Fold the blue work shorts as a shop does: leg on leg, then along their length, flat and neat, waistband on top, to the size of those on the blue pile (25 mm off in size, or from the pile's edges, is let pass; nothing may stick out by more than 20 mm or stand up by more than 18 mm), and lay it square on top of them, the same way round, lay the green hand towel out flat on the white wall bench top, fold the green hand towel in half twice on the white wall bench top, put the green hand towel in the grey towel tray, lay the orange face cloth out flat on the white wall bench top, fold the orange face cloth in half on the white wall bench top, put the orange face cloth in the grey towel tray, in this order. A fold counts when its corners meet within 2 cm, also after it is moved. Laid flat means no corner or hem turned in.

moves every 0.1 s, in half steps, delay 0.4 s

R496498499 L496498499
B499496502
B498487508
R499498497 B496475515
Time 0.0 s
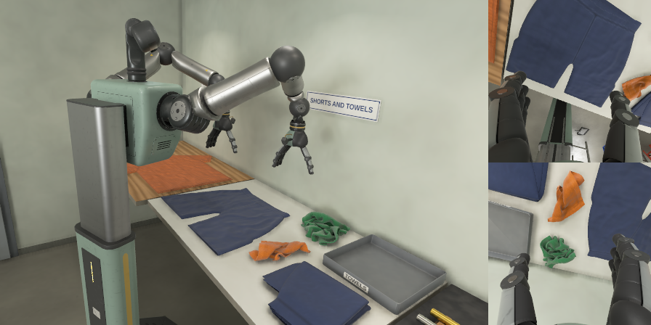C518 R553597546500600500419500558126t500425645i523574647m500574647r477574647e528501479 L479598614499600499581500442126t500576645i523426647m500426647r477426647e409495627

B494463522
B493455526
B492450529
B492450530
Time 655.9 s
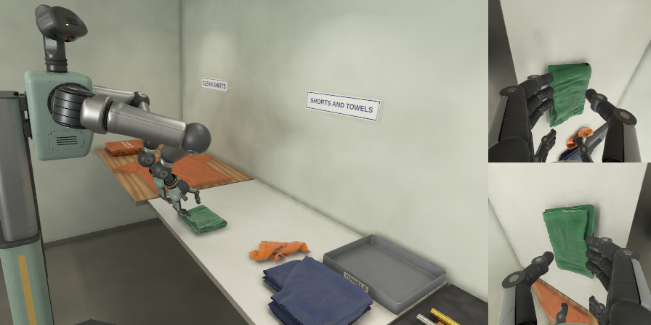C518 R446654563544583535429556457051t500465645i523534647m500534647r477533647e458559485 L424655593549583526568445549050t500535645i523467647m500467647r477467647e369551634

B459493501
B472495501
B487498501
hold
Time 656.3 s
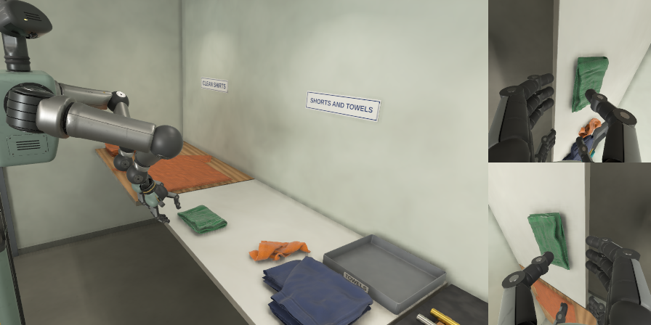C518 R428653547545582536429557458051t500465645i523534647m500534647r477533647e444559472 L406653576550582527567444548050t500535645i523467647m500467647r477467647e356551621

hold
hold
hold
hold
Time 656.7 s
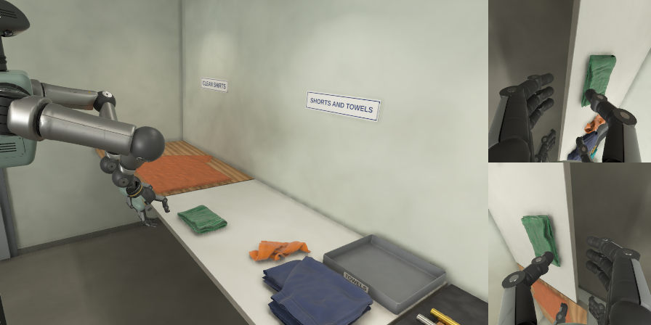C518 R421653540544582536429557457051t500465645i523534647m500534647r477533647e434559464 L398653570550583527567444549050t500535645i523467647m500467647r477467647e345551612

hold
hold
hold
hold
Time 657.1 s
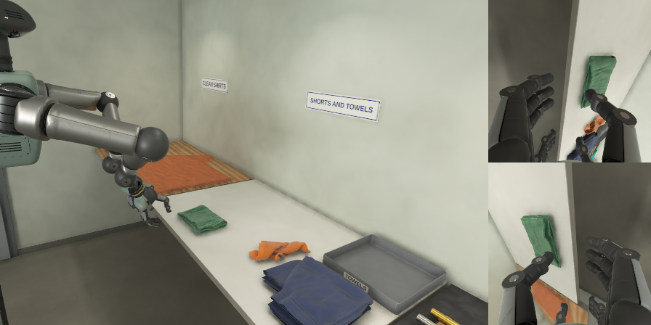C518 R421654541544582536429556457051t500465645i523534647m500534647r477533647e435559464 L399654571549583527567444549050t500535645i523467647m500467647r477467647e345551612

hold
R496504499e500506500 L496504499e500506500
R496518499e500520500 L497518497e500520500
R498536499e500534500 L498536499e500536500
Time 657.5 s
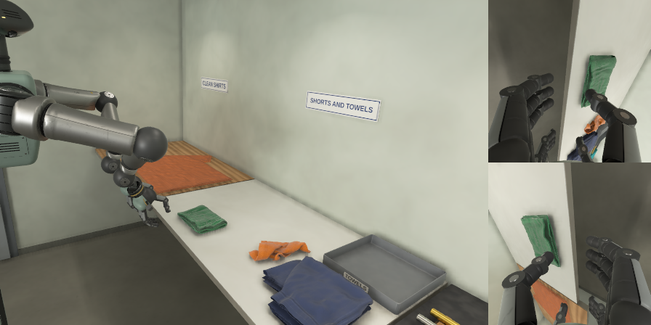C518 R421654541544582536429556457051t500465645i523534647m500534647r477533647e435559464 L399654570549583527567444549050t500535645i523467647m500467647r477467647e345551612

R500546500e500542500 L500546500e500544500
R498548499e500546500 L498548499e498546499
R498544499e500544500 L496544499e497546501
R498532499e500538500 L496532499e499538502
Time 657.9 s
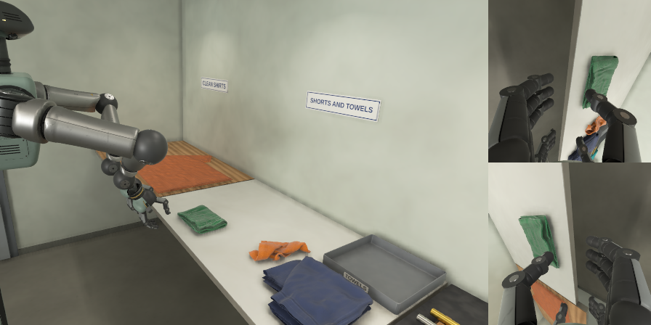C518 R421657541544582536429556457051t500465645i523534647m500534647r477533647e434561464 L399657570549583527567444549050t500535645i523467647m500467647r477467647e345553612

R498514499e502524501 L498516499e499522502
hold
hold
hold
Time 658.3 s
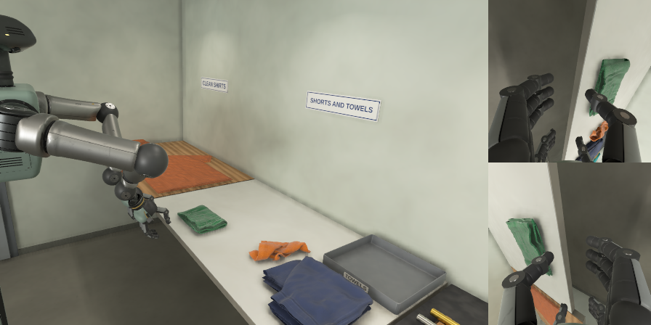C518 R421668541544582535429556457051t500465645i523534647m500534647r477533647e434571464 L399668570549583527567444549050t500535645i523467647m500467647r477467647e345563612

hold
R499498502t500499500 L502496501
R505494504499500502500t500496500i500504500m500504500r500504500 L505492504499500502500t500504500i500496500m500496500r500496500
R514488509496500505500t500493500i500507500m500507500r500507500 L512488509496500505500t500507500i500493500m500493500r500493500
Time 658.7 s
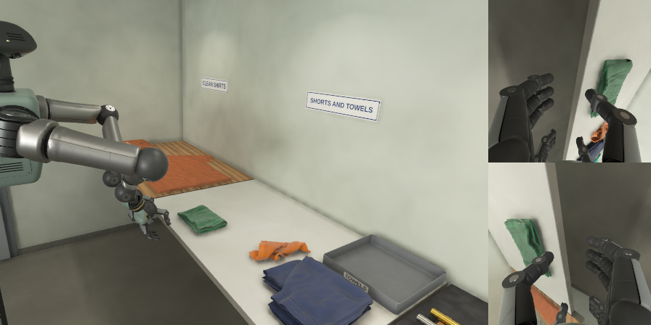C518 R421669541544582536429556457051t500465645i523534647m500534647r477533647e435574464 L399669570549583527567444549050t500535645i523467647m500467647r477467647e345566612

R519484513495500507500t500490500i500510500m500510500r500510500 L519486511495500507500t500510500i500490500m500490500r500490500
R525482518495500509500t500488500i500511500m500511500r500511500 L528484517495502509500t500512500i500489500m500489500r500489500
R535480521492500510500t500487500i500512500m500512500r500512500 L534482523492502510500t500513500i500488500m500488500r500488500
R538482524491500512500t500487500i500512500m500512500r500512500 L538482524491502512500t500513500i500488500m500488500r500488500
R537484526491500514500t500487500i500512500m500512500r500512500 L537484526491502512500t500513500i500488500m500488500r500488500
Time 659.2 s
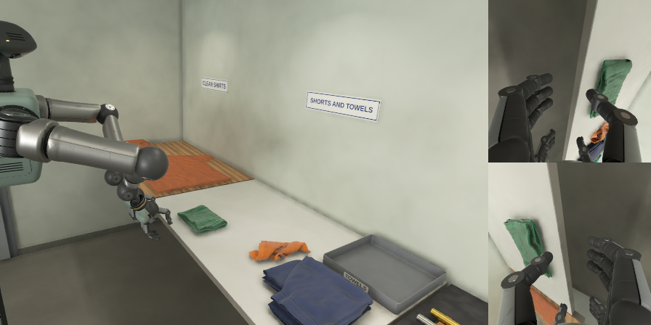C518 R423668542543584534428555457056t500462645i523536647m500536647r477536647e435573464 L401667572548584526568446549056t500537645i523464647m500464647r477464647e345565613

R537488526491500514500r500508499 L540486525491502512500t500509499
R536492524491500514500 L539490522491500514500i500495499
R536494524491500514500 L537494522491500514500
R534496523491498514500r500501500 L536498524491502514500t500502500
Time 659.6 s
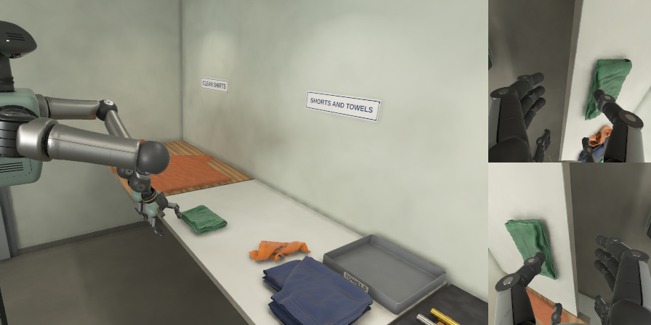C518 R431664547535589529424545453086t500447645i523552647m500552647r477552647e436567466 L409664577540589520573455551086t500552646i523449647m500449647r477449647e343559615

R532502522491498514500 L534504523493502514500
R534508523489500513500 L536506524493502514500
R532514522488500515500 L535512521490500516500
R530518522490500516500 L533516520490500516500
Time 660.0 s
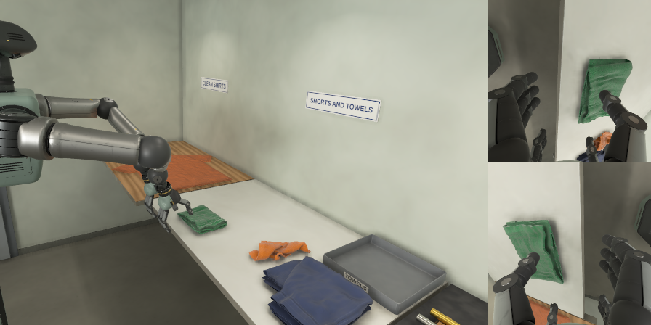C518 R438663552526594524420535451099t500441645i523558647m500558647r477557646e435566469 L417662581532594514577465553098t500558645i523442647m500443647r477443647e345558614

R529520521491500514500 L531520520491502514500
R525522518491500512500 L529520519493502512500
R520520516492498510500 L522520514494500511500
R515516512493500508500 L517516511495500509500
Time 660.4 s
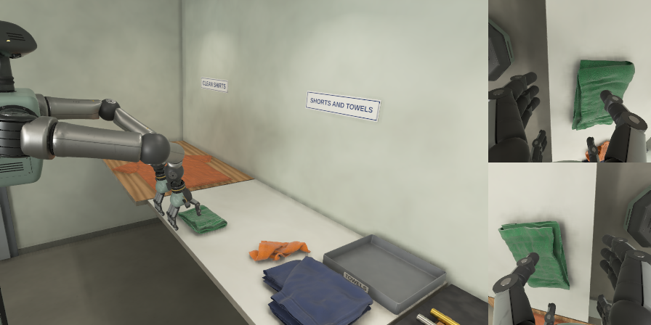C518 R446665557515598516418521447100t500440645i523558647m500558647r477558647e433566478 L425664586521598507581478555100t500560645i523442646m500443647r477443647e350559608

R510510508496500505500 L510510508496500505500
R503506503 L505504504499500502500
R500502500500500500500
L496498499500500500500
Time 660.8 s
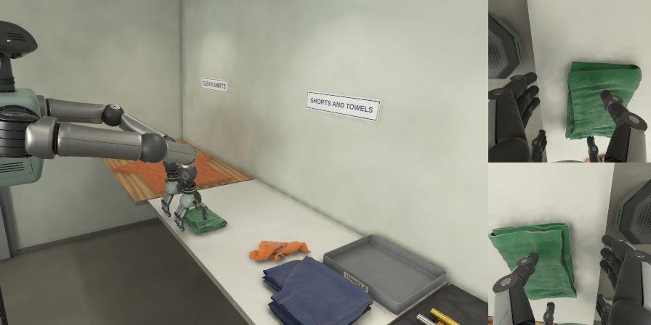C518 R452671562504600509417508446100t500440645i523558647m500558647r477558647e426569493 L432670590510599500583491555100t500560645i523442646m500443647r477443647e358565596

L496498499
hold
hold
R496502499 L496502499
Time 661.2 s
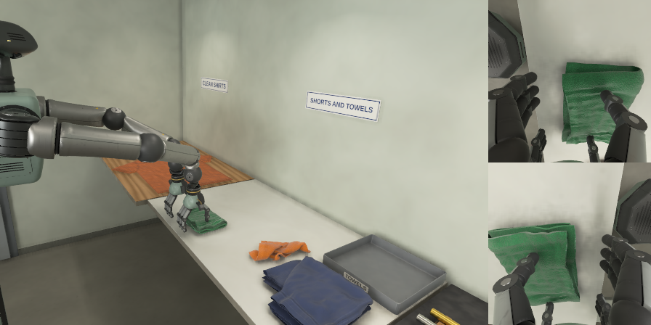C518 R454672563502600508416506446100t500440645i523558647m500558647r477558647e424570495 L433671591508600499583494555100t500560645i523442646m500443647r477443647e360566594

R497506497 L496508499
R497510497 L496510499
R499510497 L496510499
R496508499 L496508499
R496506499 L496506499
